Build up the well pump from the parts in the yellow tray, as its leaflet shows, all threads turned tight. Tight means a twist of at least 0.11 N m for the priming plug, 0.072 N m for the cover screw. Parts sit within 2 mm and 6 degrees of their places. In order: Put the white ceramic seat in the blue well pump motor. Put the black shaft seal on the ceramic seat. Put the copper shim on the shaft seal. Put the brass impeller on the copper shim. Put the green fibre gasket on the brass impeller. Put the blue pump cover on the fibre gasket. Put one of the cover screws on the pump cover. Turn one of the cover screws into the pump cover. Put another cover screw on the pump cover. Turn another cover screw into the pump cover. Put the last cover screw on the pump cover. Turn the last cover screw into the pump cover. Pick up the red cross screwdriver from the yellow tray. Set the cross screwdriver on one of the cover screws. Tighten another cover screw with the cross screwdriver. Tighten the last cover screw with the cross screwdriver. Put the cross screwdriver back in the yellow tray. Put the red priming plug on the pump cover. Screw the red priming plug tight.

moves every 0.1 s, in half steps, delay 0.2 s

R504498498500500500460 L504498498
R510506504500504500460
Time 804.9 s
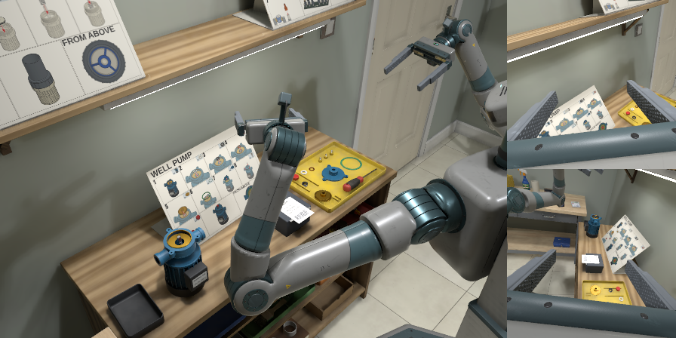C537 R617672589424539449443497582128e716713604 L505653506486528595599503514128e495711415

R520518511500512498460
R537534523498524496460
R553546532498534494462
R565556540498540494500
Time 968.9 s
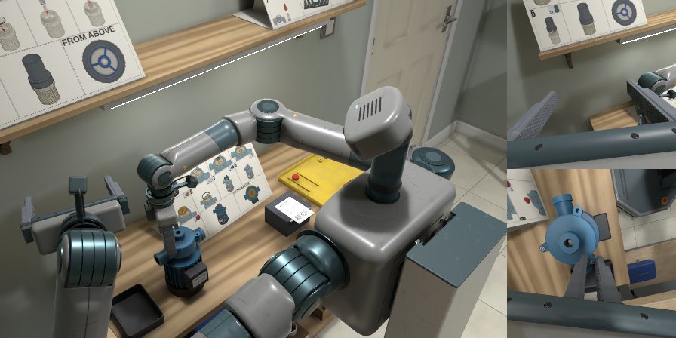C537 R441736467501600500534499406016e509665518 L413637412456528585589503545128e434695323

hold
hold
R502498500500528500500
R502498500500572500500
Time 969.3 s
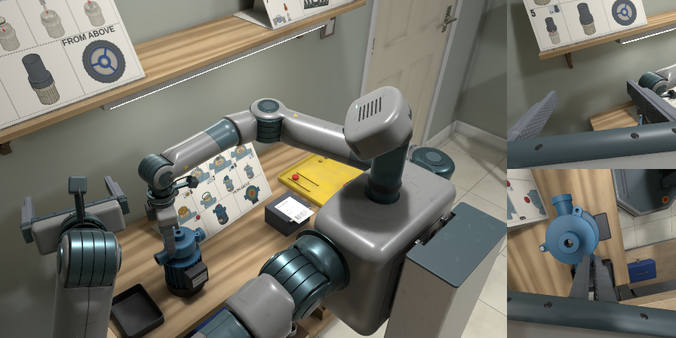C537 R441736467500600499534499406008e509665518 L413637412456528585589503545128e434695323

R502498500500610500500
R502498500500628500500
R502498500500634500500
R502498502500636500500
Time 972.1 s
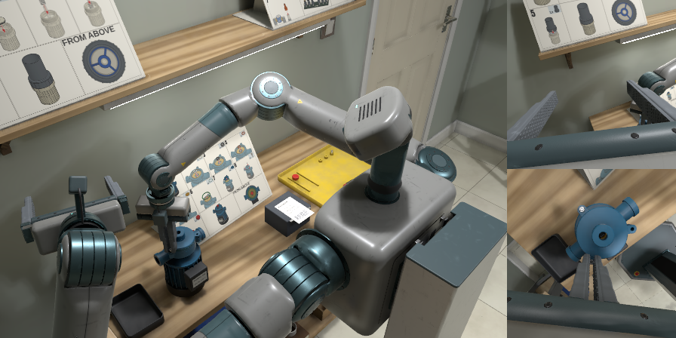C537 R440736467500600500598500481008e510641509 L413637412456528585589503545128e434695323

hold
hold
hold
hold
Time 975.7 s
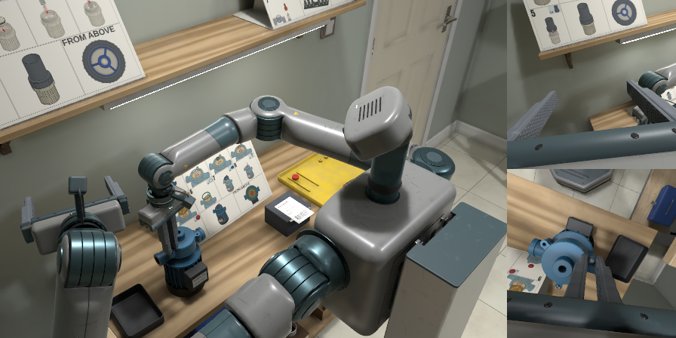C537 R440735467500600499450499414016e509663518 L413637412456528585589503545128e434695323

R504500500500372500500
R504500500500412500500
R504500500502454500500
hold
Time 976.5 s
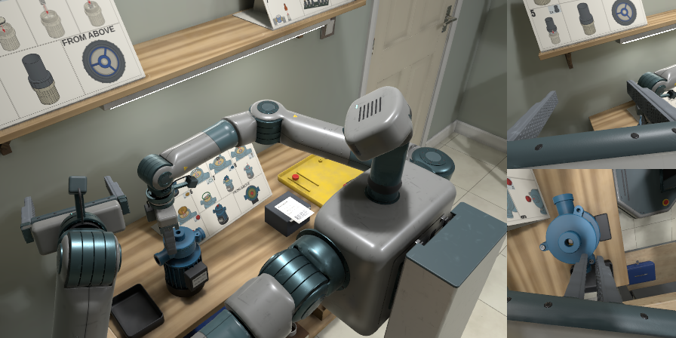C537 R441736467501600500536500407016e508666518 L413637412456528585589503545128e434695323

hold
R502498500500528502500
R502498500500572502500
R502498500500610502500e500486496
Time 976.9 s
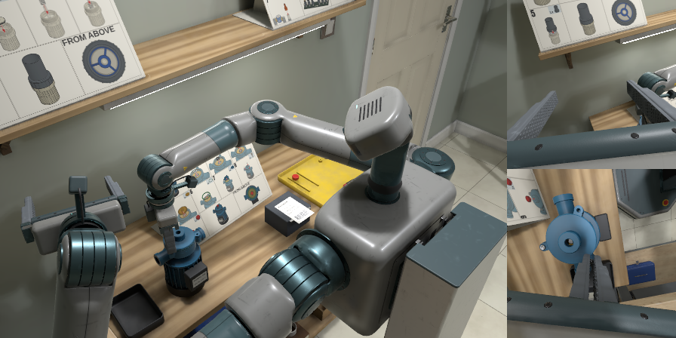C537 R441736467501600500535500406007e508666518 L413637412456528585589503545128e434695323

R502498500500630500500
R502498500500636500500
R502498500500636500500
R502498502500636502500
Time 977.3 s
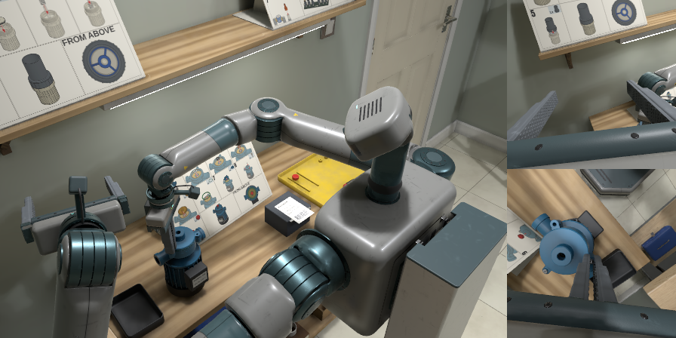C537 R441736466501600500475500403007e509664518 L413637412456528585589503545128e434695323

R502498502500638502500
R502498502502638502500
R504498502500638500500
R504498502500638500500
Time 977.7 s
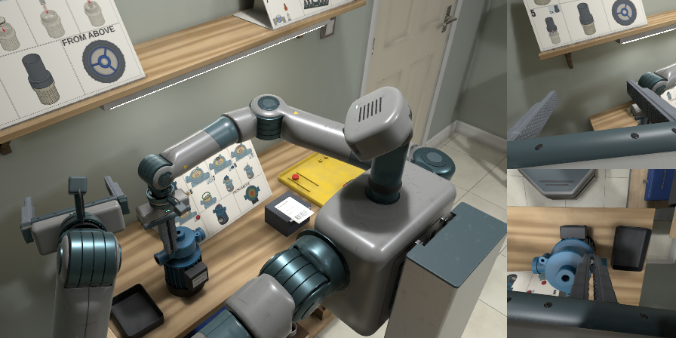C537 R440736466500600499413500451007e509662518 L413637412456528585589503545128e434695323

R504498502500638500500
R504498502502636500500
R504498502502636500500
R506498502502638500500e498476486
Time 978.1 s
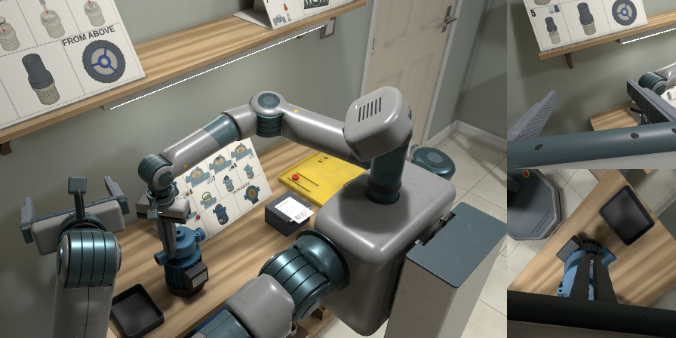C537 R440736466500600499405500530007e509659517 L413637412456528585589503545128e434695323

R506498502500638500500
R506498502500638500500
R506498502502636500500
R506498502502636500500
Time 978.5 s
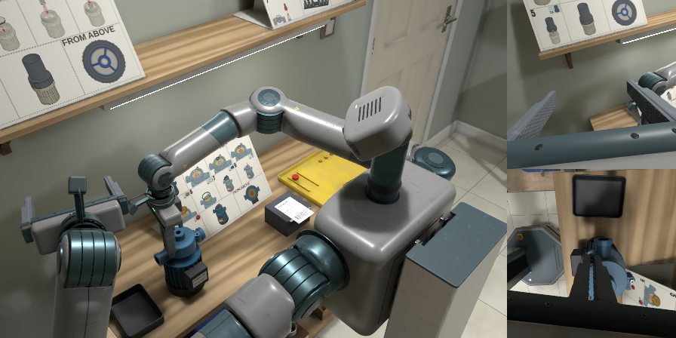C537 R440736466499600500456500590007e509656516 L413637412456528585589503545128e434695323

R506498502500638498500
R506498500500638500500
R506498500500638500500e497472478
R506498500500638500500
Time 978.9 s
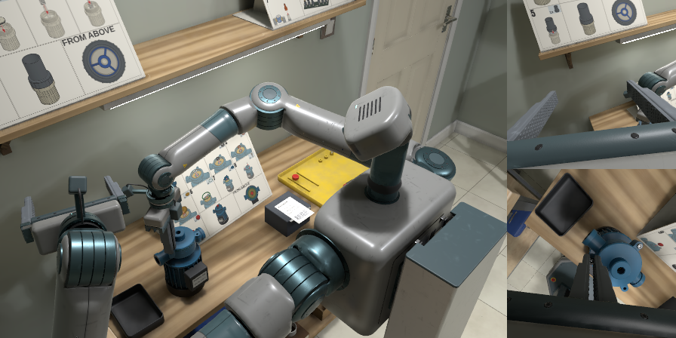C537 R440736467500600500534500594007e509652515 L413637412456528585589503545128e434695323

R506498500500638498500
R506498500500636498500
R506498500500636498500
R506498498500636500500
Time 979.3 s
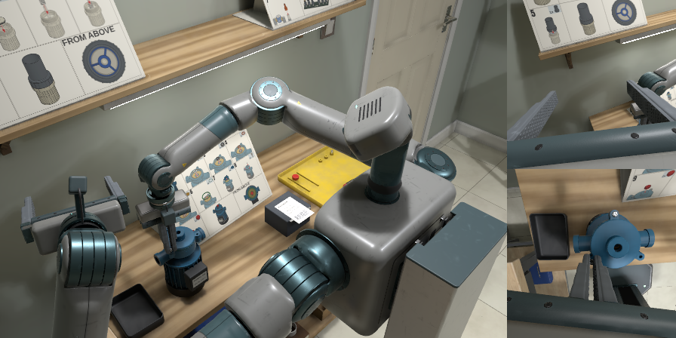C537 R440736467500600500592500540007e510646512 L413637412456528585589503545128e434695323

R506498498500638500500
R504498498502610500500
R504498498500566500500
hold
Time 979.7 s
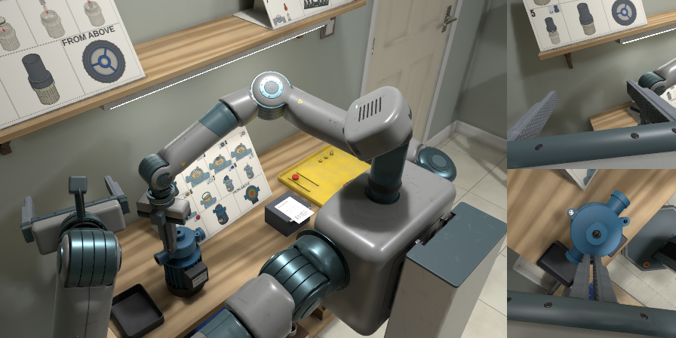C537 R440736467500600500593500462007e510641509 L413637412456528585589503545128e434695323

R504498500500508500500
hold
hold
R504498500500500500510
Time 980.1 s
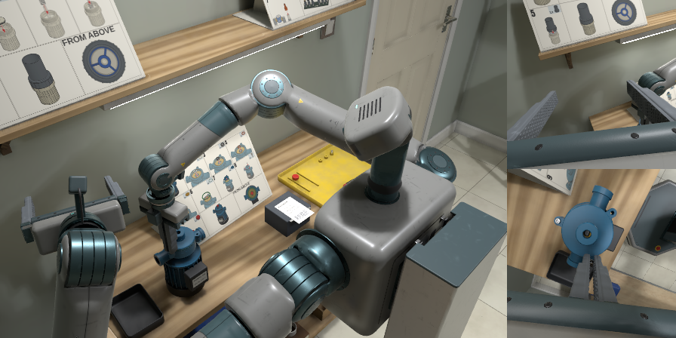C537 R440736467500600500583500445007e510639507 L413637412456528585589503545128e434695323

R504498498500500500508
hold
hold
R502498502500488500500
R502496502500450500500
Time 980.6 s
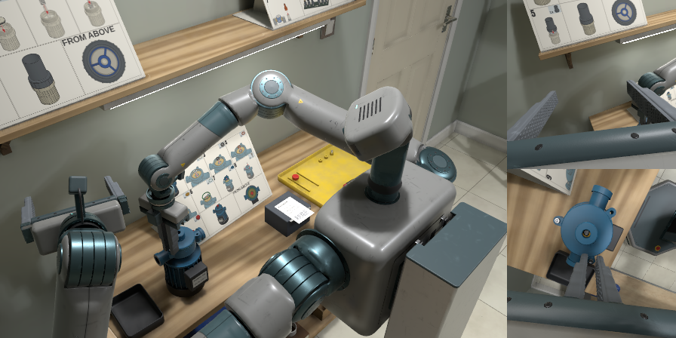C537 R441736466500600500583500445015e510639506 L413637412456528585589503545128e434695323

R502494502500408500500
R504496500500378500500
R504498500500366500500
R504498500500364500500
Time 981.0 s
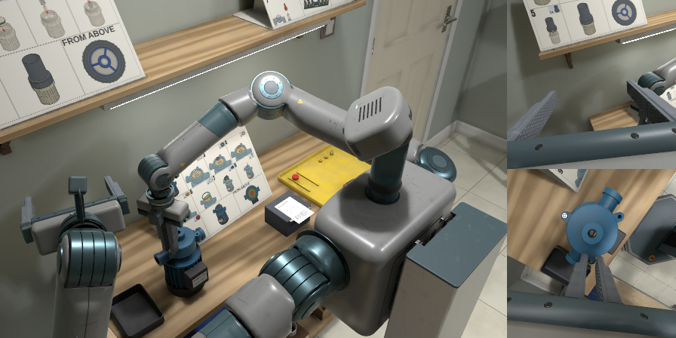C537 R440736467500600500594500466015e510641508 L413637412456528585589503545128e434695323

R502498500500364500500
R504498500500364500500
R504498500500362500500
R504498500500362500500
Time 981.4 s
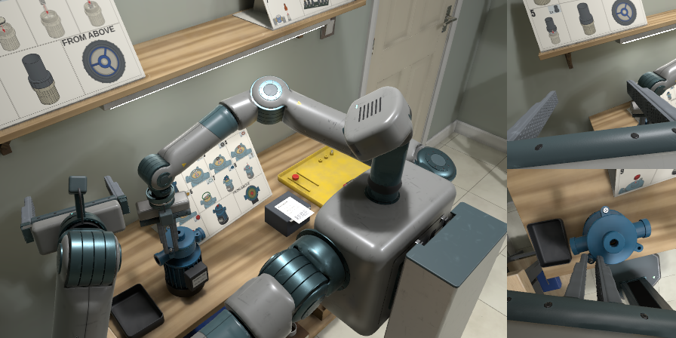C537 R440736467500600501590499543015e510646512 L413637412456528585589503545128e434695323

R502498500500362500500
R502498500500362500500
R502498500500362500500
R504498500500362500500
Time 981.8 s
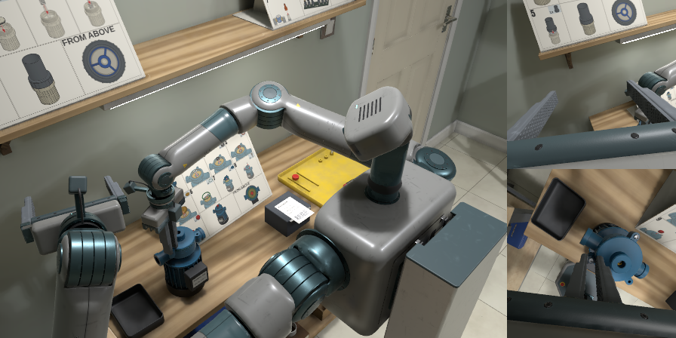C537 R441736467500600501531499595015e509651514 L413637412456528585589503545128e434695323

R504498500500362500500
R504498500500364500500
R502498500500364500500
R502498500500362500500
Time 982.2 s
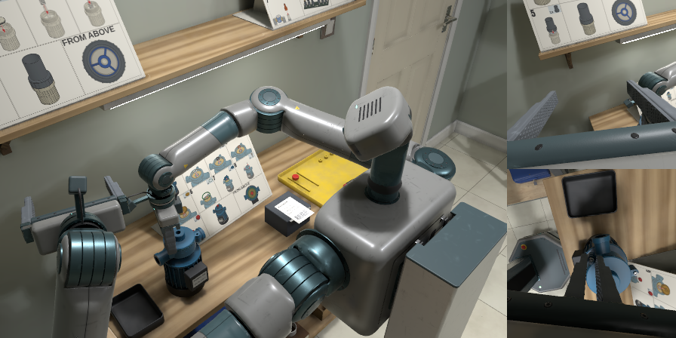C537 R440736467500600501452499588015e509656516 L413637412456528585589503545128e434695323

R502498498500362500500
R504498500500362500500
R504498500500362500500
R504498500500362498500
